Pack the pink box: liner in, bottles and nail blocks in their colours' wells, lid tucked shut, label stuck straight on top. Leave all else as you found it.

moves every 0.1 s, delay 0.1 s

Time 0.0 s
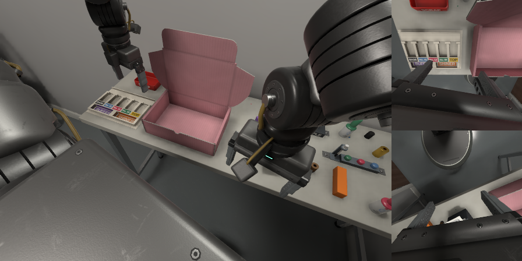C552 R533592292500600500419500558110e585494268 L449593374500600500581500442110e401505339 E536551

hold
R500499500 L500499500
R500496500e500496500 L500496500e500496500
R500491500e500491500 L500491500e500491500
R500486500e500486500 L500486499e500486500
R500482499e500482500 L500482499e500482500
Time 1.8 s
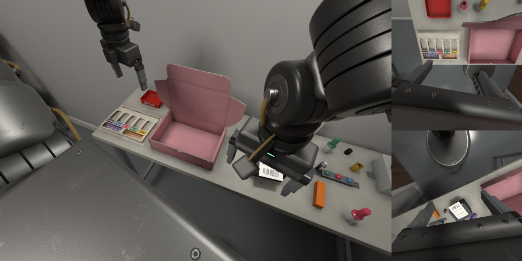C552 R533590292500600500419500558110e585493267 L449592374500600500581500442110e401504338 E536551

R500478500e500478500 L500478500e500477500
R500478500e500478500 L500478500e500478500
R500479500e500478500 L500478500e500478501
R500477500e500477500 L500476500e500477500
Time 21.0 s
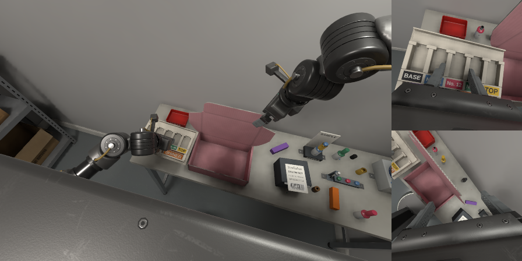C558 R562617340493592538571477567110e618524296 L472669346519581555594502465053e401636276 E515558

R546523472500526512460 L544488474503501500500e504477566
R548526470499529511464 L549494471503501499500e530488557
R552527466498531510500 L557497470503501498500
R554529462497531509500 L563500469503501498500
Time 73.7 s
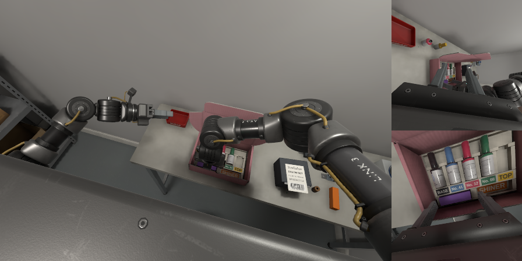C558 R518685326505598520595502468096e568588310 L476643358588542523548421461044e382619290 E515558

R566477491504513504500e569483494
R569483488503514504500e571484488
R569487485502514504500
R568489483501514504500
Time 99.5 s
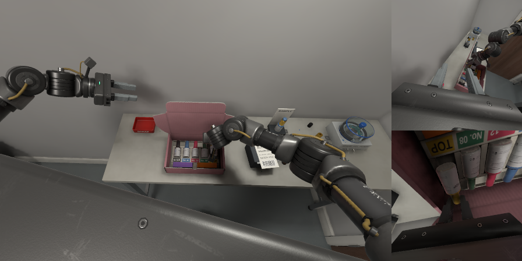C558 R523689356501589545400500502017e579610296 L447620366587542524527500404044e362593291 E515558

R500510498501500500500
R499507496499500500500
R500507497496500500500
R500509499494500500500
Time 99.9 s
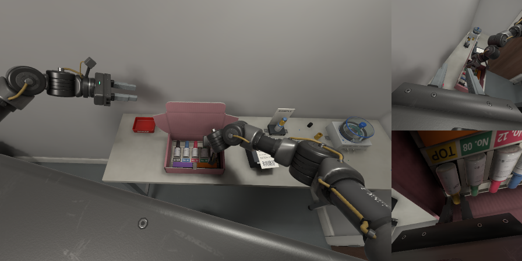C558 R523693355501589545400500503017e579612295 L447620366587542524527500404044e362593291 E515558

R500510500494500500500
R500510500494500500513
hold
hold
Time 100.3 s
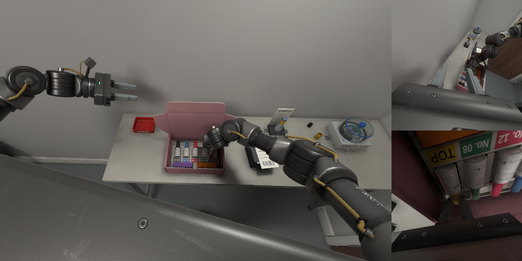C558 R523697355501593538400500503030e574612296 L447620366587542524527500404044e362593292 E515558

hold
hold
R500501500
hold
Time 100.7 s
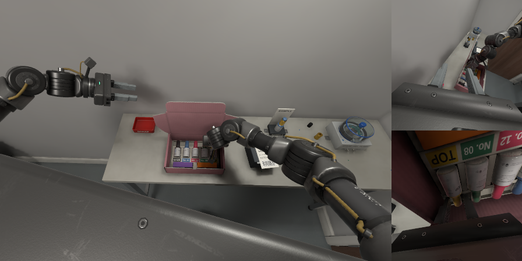C558 R523697355501593538400500503030e574612296 L447620366587542524527500404044e362593292 E515558

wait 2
R500492498
R500482496e510494502
R502468493501499503500e523493501
R507458490503498507500e536493498
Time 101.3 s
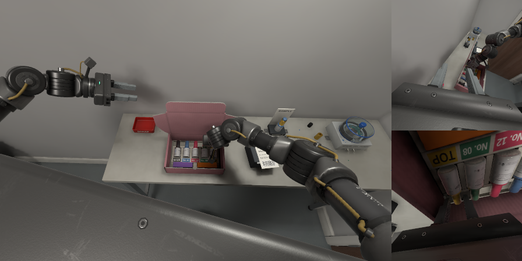C558 R523694354501593538400500503030e576611296 L447620366587542524527500404044e362593291 E515558

R518451487505498512500e556495489
R529449486506498515500e570493480
R540453485506498518500e578492469
R546456484506498519500e580490460
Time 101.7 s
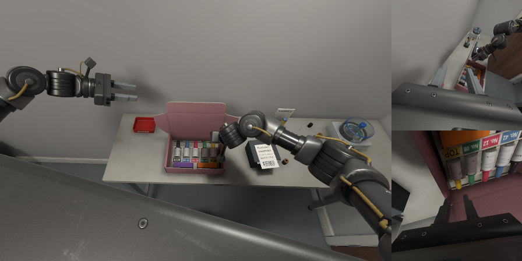C558 R529677350488590543401487500030e595609292 L447620366587542524527500404044e362593291 E515558

R549458484506499519500e577489452
R549457484506499519500e571486447
R547456483506500520500e563483443
R546454483506500520500
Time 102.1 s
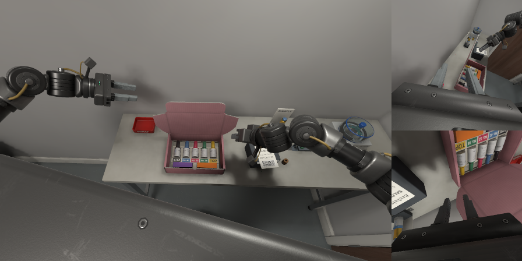C558 R547660344466580549407463496030e624604276 L447620366587542524527500404044e362593291 E515558

R545452483506501520500
R546451483506502519500
R545452482506502519500
R545452483507503518500
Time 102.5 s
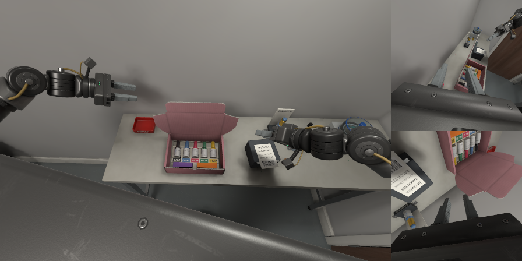C558 R564643337448565555420441494030e644596253 L447620366587542524527500404044e362593291 E515558

R542456484506503516500
R537462486506502514500
R527472490505501511500
R518481494503501508500
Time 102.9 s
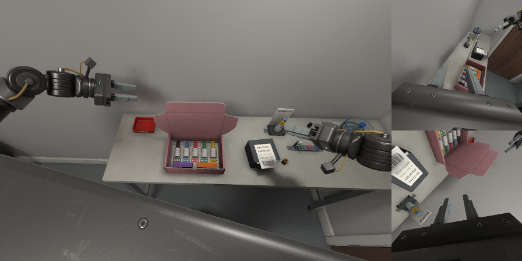C558 R581626331438548562434426492030e654586234 L447620366587542524527500404044e362593292 E515558

R509490498
hold
hold
hold
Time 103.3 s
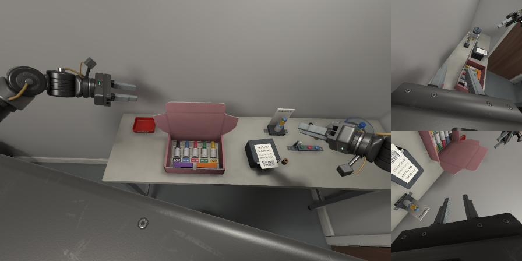C558 R585621329435543563439421490030e656582228 L447620366587542524527500404044e362593291 E515558

hold
B499500505
B495500518
L499500499 B489500537
R497498499 L497499498 B485499553
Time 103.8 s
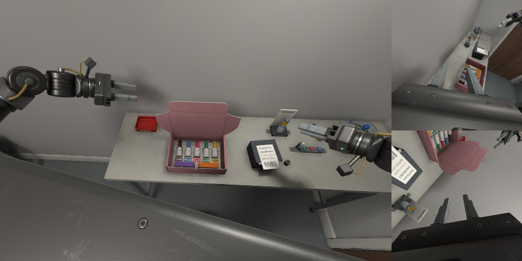C558 R585621329435542563439421491030e655582227 L447621366587543524527500404044e361593291 E515558

L496499497 B483499561
R497498499 B483499559
B486499549
B491500534
